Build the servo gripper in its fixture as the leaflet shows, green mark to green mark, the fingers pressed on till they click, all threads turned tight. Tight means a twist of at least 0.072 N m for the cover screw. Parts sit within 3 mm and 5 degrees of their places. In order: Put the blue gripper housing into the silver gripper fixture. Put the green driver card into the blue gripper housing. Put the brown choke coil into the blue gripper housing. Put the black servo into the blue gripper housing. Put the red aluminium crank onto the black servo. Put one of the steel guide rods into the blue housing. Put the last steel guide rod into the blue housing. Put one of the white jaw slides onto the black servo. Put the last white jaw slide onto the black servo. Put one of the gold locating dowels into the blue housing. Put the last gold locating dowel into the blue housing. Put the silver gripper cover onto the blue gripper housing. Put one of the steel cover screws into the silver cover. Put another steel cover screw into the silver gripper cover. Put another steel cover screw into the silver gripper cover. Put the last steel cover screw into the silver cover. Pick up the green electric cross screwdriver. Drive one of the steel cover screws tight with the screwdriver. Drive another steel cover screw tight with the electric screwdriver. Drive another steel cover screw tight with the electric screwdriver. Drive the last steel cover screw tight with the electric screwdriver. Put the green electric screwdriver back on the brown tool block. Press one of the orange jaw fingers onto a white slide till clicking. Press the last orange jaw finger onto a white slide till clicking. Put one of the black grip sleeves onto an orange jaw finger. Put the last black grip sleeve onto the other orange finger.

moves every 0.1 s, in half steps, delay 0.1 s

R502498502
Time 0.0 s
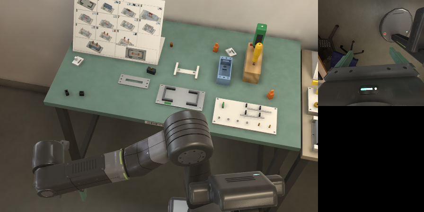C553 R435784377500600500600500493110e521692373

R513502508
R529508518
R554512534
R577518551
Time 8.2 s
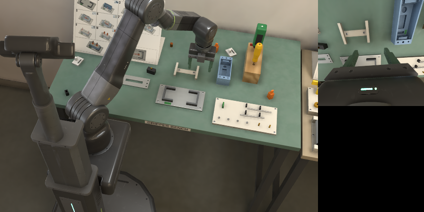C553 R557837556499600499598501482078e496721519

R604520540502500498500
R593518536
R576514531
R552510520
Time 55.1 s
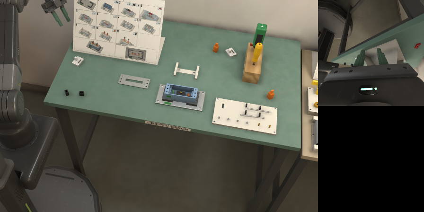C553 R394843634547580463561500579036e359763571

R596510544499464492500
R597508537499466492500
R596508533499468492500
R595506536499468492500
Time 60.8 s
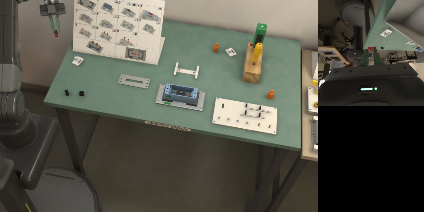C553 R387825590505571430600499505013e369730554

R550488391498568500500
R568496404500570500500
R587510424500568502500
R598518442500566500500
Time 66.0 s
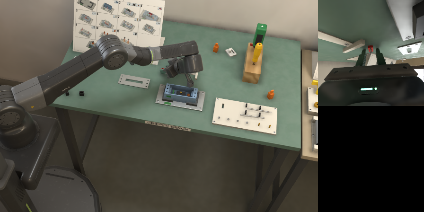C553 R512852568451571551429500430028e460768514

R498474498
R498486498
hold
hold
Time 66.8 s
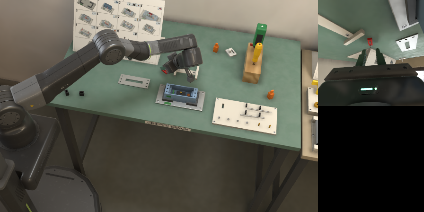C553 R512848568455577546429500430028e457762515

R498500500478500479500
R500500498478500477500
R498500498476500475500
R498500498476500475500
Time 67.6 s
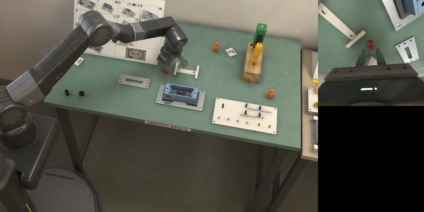C553 R513849568486598515428500430028e445749525

R497498496481500481500
R499498496483500484500
R498498498488500488500
R498498498490500489500
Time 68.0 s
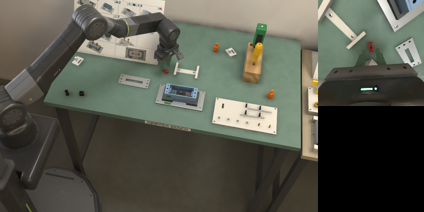C553 R513849568497600503428500430028e441747529

hold
hold
hold
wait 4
R500512498
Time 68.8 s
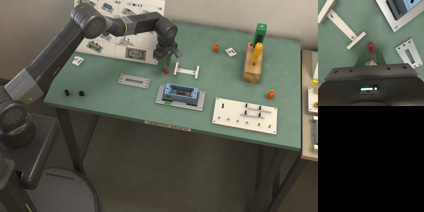C553 R513849568500600500428500430028e440747529

R500528498500498498500
R500534498
R498526498500500500500
R498514498
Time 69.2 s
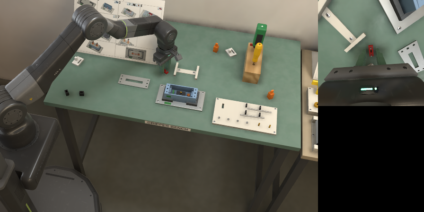C553 R513856568500600500429500430028e441750531

hold
hold
hold
R498498498500500500472
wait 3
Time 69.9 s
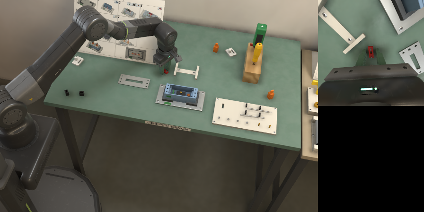C553 R513856568500600500429500430028e442751531

hold
hold
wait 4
R498486498
R498470498
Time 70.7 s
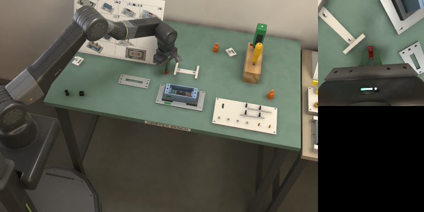C553 R513856568500600500429500430014e441750531

R504448485500494500500
R513430466500484500500
R525432439500474500500
R537454411500464500500
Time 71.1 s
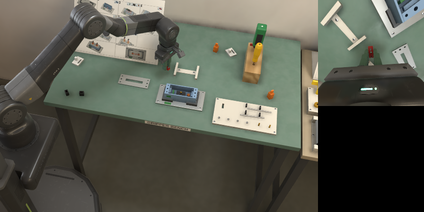C553 R516843561500600500437500422014e441743525

R544478396500456500500
R546492394500454500500
R541498402500456500500
R535498415500462500500
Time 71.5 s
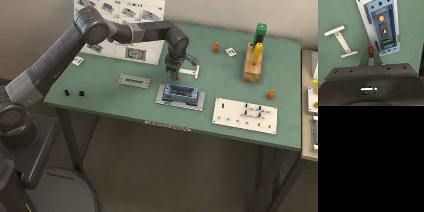C553 R526841539500600501465501406014e447740514

R526496435498472498500
R517498457498482498500
R508498476500490500500
R502498489500496500500
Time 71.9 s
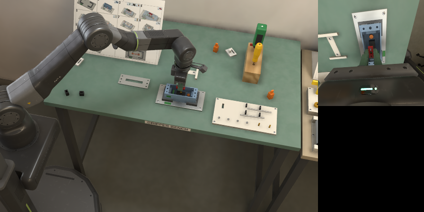C553 R530841529500600500480500402014e449741509

hold
hold
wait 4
R498506498
R500516498
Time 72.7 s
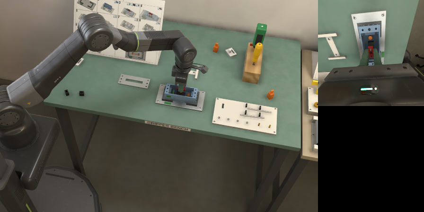C553 R530841529500600500481500402014e450741509

R500520498
R500516498
R498510498
R498504498
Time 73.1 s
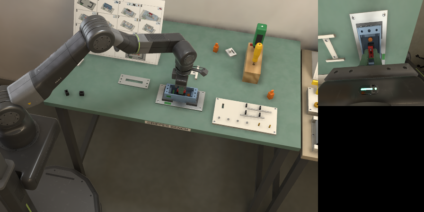C553 R531845529500600500481500402014e451743509

R498502500
R496500499
hold
R495500497
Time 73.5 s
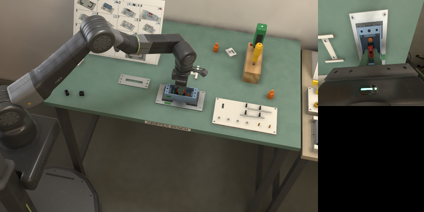C553 R530846529500600500481500402014e451743509

R500500498
hold
hold
R498500498
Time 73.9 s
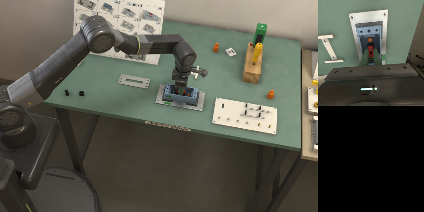C553 R531846529500600500481500402014e451744509

R498504498
R498508498
hold
hold
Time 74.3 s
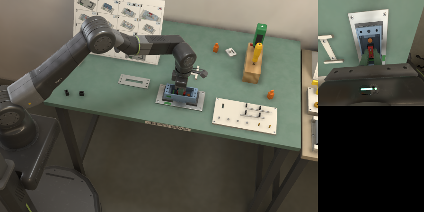C553 R531848529500600500481500402014e451744509

hold
R498498498500500500510
R498498498500500500506
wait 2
R498490498
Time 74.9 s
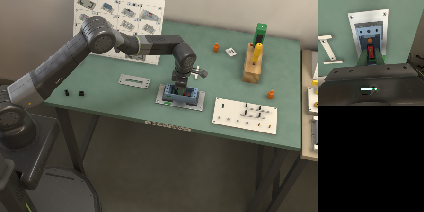C553 R531848529500600500481500402024e451744509

R498476498
R498468498
R496470501
R498478500
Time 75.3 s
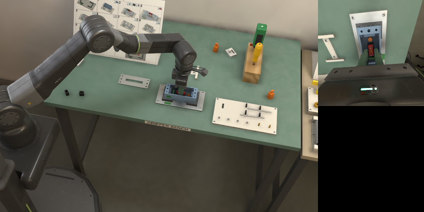C553 R531843528500600500481500402020e450742509

R498488498
hold
R498498498
hold
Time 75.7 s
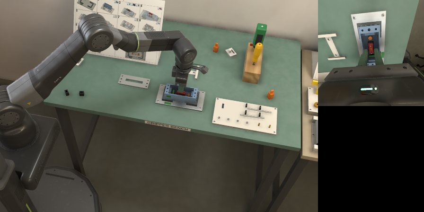C553 R531841529500600500481500402020e450741509

hold
R484486488
R470474476
R467470473
R472478478500502500500
R484488488
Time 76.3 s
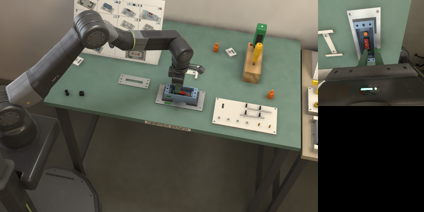C553 R525837524500600500480500402020e445733506

hold
hold
hold
hold
B500495500
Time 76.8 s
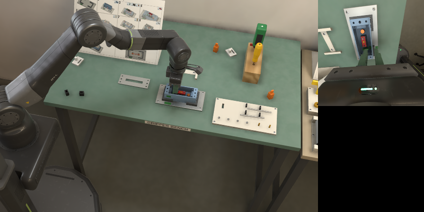C553 R524836524500600500480500402020e445733505

B500488500
R500498498 B501479500
B501471500
B501462500
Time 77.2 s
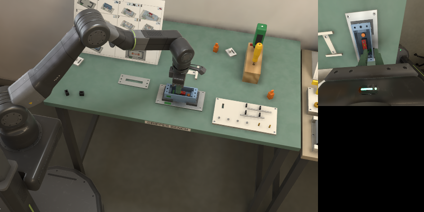C553 R530836523500600500480500402020e453733504

B501455500
B501449500
B502444499
B502439499
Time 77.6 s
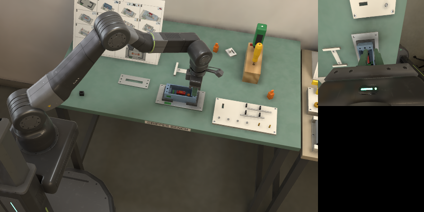C553 R550836519500600500480500402020e474733500

B502436500
B502434500
B502432500
B502431500
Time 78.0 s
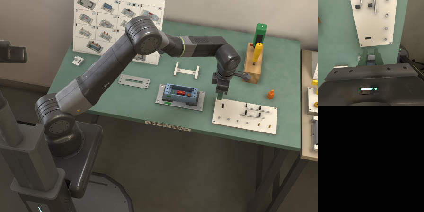C553 R578836514500600500479500402020e502733495

B502433500
B502435499
B502438499
B501443500
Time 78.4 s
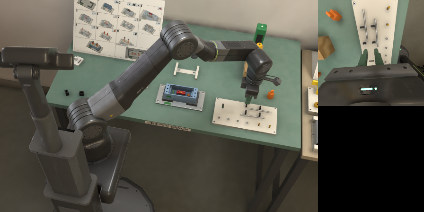C553 R606836509500600500479500402020e530732491

B501448500
B501454500
B501461500
B501469500
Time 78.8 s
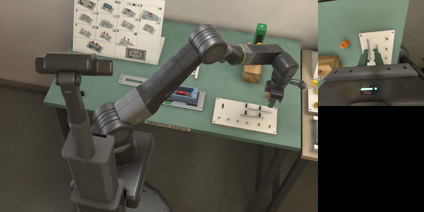C553 R628836506500600500479500402020e549732487

B501477500
B501486500
B501494500
B510499500
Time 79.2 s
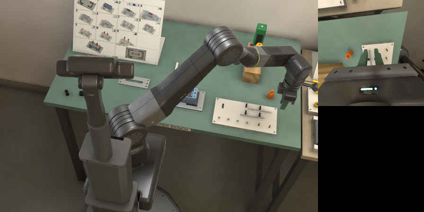C553 R636836504500600500479500402020e556732486

B524501500
R501502504 B535501499
B535500500
B525499500
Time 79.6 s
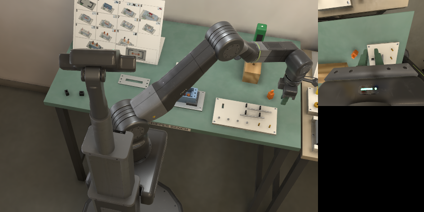C553 R638836515500600500479500402020e559733498

hold
hold
hold
hold
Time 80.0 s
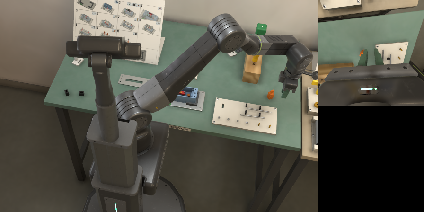C553 R639836518500600500479500402020e559732500

hold
hold
hold
R489506492500500500496
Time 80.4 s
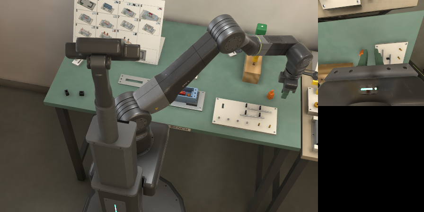C553 R639836519500600500479500402020e559733500

R477516483
R463528471500502500500
R454536465
R452538465
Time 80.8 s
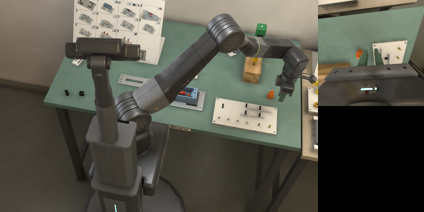C553 R634841514500600500478500402016e558730499

R459534470500502500500
R470522476
R479514485
R489506492
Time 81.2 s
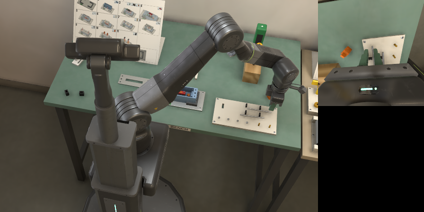C553 R626847509500600500478500403016e557728497

hold
hold
hold
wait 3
R498512502500498498500
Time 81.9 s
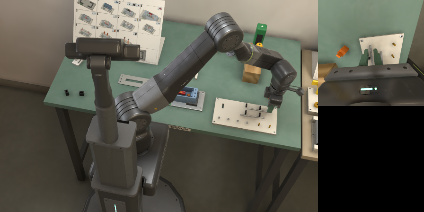C553 R625848508500600500478500403016e557728497

R498526502502496498500
R498528502502496500500
R500520500500498500500
R498512500
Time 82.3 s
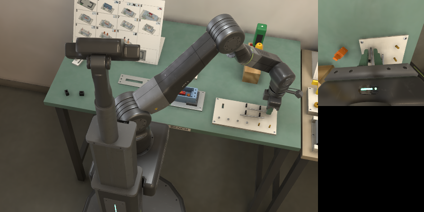C553 R626853509500600500480500402016e559731498

hold
R498498498
hold
R498498498500500500485
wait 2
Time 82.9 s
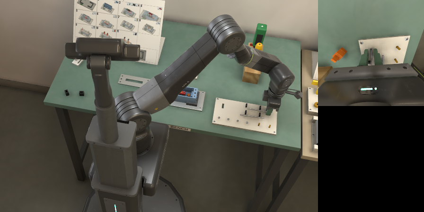C553 R625854509500600500480500402016e559731498

hold
hold
hold
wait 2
R498494498
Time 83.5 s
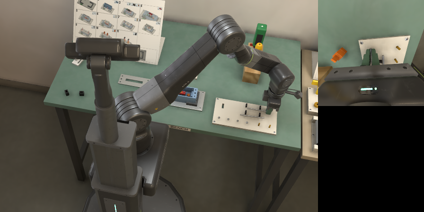C553 R625854509500600500480500402005e559731498

R498478498
R492460501
R464444506500498498500
R431438511500496498500
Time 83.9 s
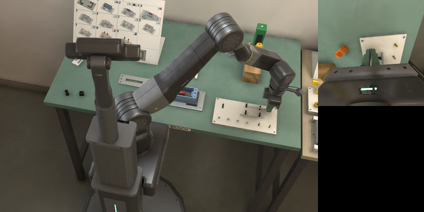C553 R623847509501600500481500402005e554725497

R401454516500496498500
R385478518500496498500
R378494521500494498500
R378496521500494498500
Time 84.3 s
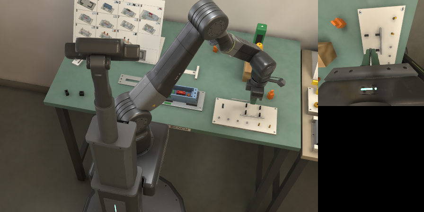C553 R600841514503600500484500401005e539712498

R378498519500494498500
R378500519500494498500
R376500522
R376498522500496500500
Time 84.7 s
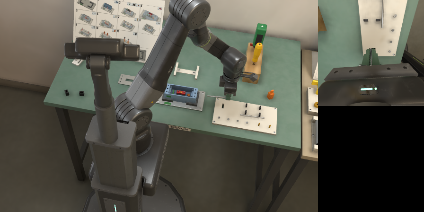C553 R574841518505600499488500401005e524705501

R378498519500494498500
R381500519500494498500
R396500518502494498500
R415498515
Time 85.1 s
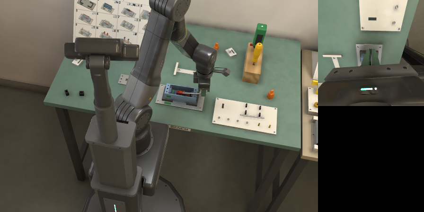C553 R549841523508600499492500400005e509700503

R439498510500498500500
R460500506
R480500503
hold
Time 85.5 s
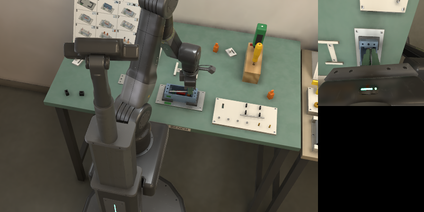C553 R540841525508600499493500400005e503699503

hold
R500500500
hold
hold
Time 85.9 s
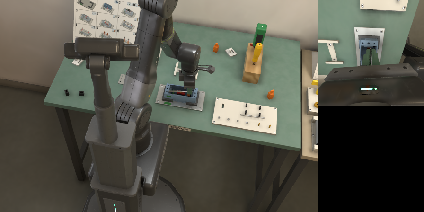C553 R540841525508600499493500400005e503699503

hold
hold
hold
R500500500
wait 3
R500506498
R500512500502498500500
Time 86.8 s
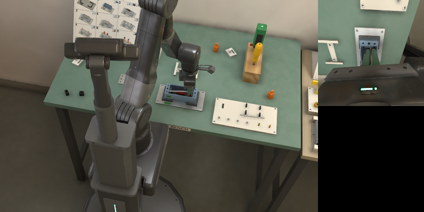C553 R540841525508600499493500400005e504699504

R500514500
R498512500
R498512498
R498512498
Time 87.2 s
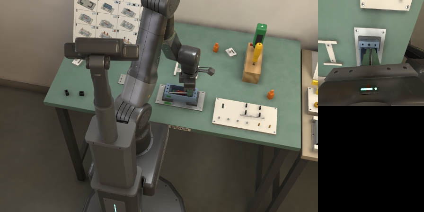C553 R540845525508600500494501400005e506701507

R500508498
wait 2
R500500498500500500510
R500500498500500500507
hold
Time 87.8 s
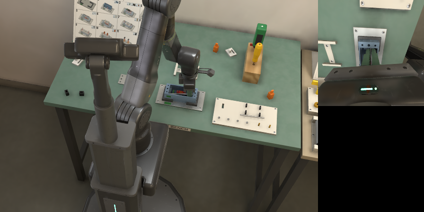C553 R540846525508600500494501400005e506701508

hold
hold
hold
R498494500
R498482500
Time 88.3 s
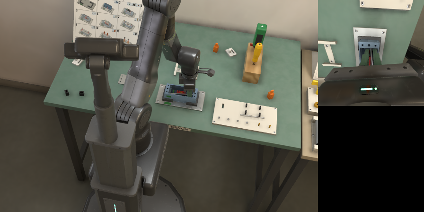C553 R540845525508600500494501400012e506701507

R498480498
R500488498
hold
hold
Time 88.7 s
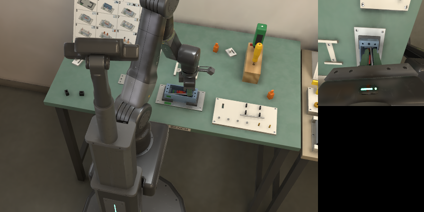C553 R540843525508600500494501400012e505699505

hold
R495498495501508506520
R491498491500516510500
R490496489500516510500
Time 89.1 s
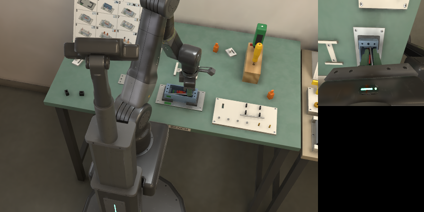C553 R539842524504600500488500401012e505699504

R491496491501514508500
R495498495
R498502498
R498512498
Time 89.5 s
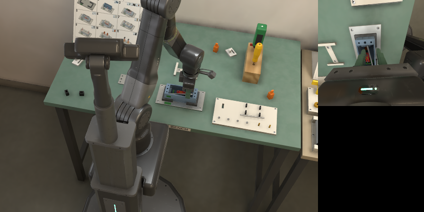C553 R538842523500600500482500402032e506699503

R498520498
R499518492
R498510486
R496502485
